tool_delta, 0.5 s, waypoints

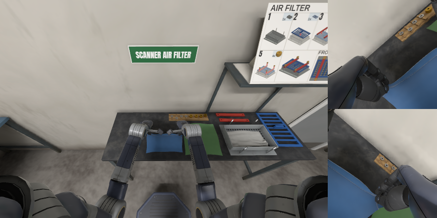R 102 681 389, -3 100 0, -10 -1 100, 0, tips 15 36 125, 22 48 125, 4 47 125, -12 47 122, -28 49 109. L -90 681 389, 2 100 0, -10 0 -100, 0, tips 15 -40 124, 21 -52 126, 4 -50 125, -13 -47 122, -28 -49 110. Base. Head 0 49. Camera 789, 0 75 66, 100 0 0

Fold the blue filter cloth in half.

R501500459501499487500t501518494i498490496m500496498r500500500l500501500 L502500459499499513501t501486495i499511496m500503498r500499500l500500500 B500500500
